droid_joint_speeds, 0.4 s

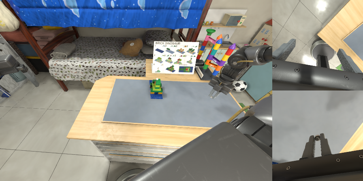R joints -11 109 -26 95 -52 16 1, 309 -692 128, 0 -1 -100, -99 -11 0, 15. L joints 130 19 -130 79 -74 41 142, 590 256 362, 0 0 -100, 0 -100 0, 110. Torso joints 732. Base. Head -26 46. Camera 120 -38 649, 63 -30 -72, -44 -90 0

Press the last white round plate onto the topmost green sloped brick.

[-1.03, 0.36, 1.20, 0.07, -0.04, 0.09, 1.13, 0.94, 0.01, 0.00, 0.02, 0.03, 0.00, -0.01, 0.03, 0.00, 0.002, 0.000, 0.000, 0.000, 0.00, 0.00]
